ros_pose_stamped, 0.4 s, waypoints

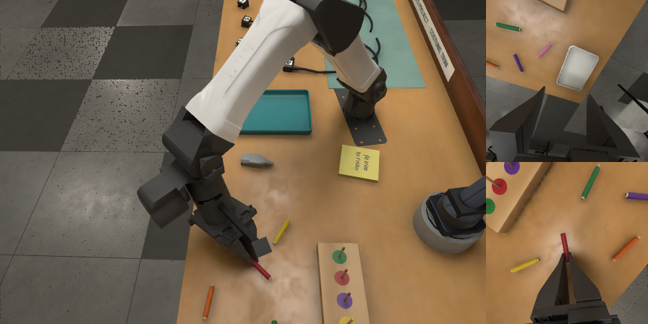R 346 19 15, -21 31 -93, 79 61 3, 8. L 396 297 129, 5 2 -100, -1 100 2, 75. Camera 356 232 593, -2 -59 -81, -99 11 -5
right_pose: {position: {x: 0.3461, y: 0.0187, z: 0.0148}, orientation: {x: -0.429, y: -0.883, z: -0.095, w: 0.166}}
right_gripper: {position: 0.0082}
left_pose: {position: {x: 0.3965, y: 0.2974, z: 0.1287}, orientation: {x: -0.006, y: 1.000, z: 0.008, w: 0.024}}
left_gripper: {position: 0.0750}

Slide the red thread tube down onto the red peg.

right_pose: {position: {x: 0.3171, y: 0.0309, z: 0.0767}, orientation: {x: -0.273, y: -0.942, z: -0.170, w: 0.100}}
right_gripper: {position: 0.0061}
left_pose: {position: {x: 0.3965, y: 0.2973, z: 0.1287}, orientation: {x: -0.006, y: 1.000, z: 0.008, w: 0.024}}
